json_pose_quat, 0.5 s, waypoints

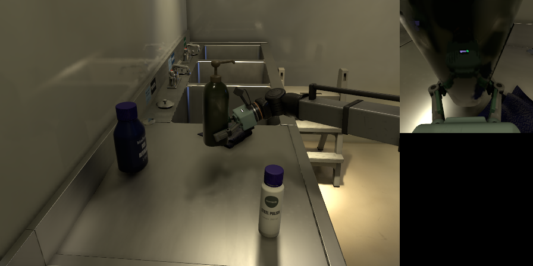R 757 -423 982, 88 32 -34, 34 -94 0, 67. Base. Camera 690 551 1465, 10 -89 -45, -99 -10 -2
{"arm": {"position": [0.757, -0.423, 0.982], "rotation": [0.098, -0.807, -0.143, -0.565], "gripper": 0.067}, "base": [0.000, 0.000, 0.000]}

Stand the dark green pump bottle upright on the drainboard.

{"arm": {"position": [0.628, -0.293, 0.975], "rotation": [0.110, -0.803, -0.158, -0.564], "gripper": 0.058}}
